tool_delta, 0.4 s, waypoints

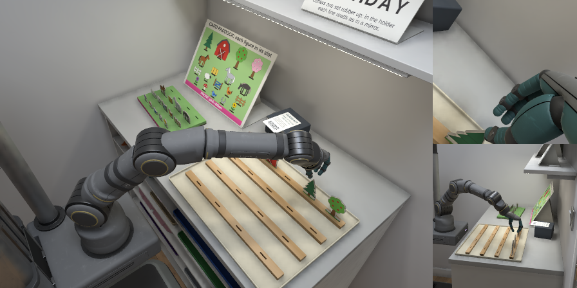R 267 651 579, 7 100 5, 81 -9 58, 15, tips 13 26 105, 18 53 105, 3 53 105. Base. Camera 769, -1 68 73, 100 1 0

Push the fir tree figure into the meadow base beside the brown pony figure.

R498494564500500500501t500500500i500500500m500500500
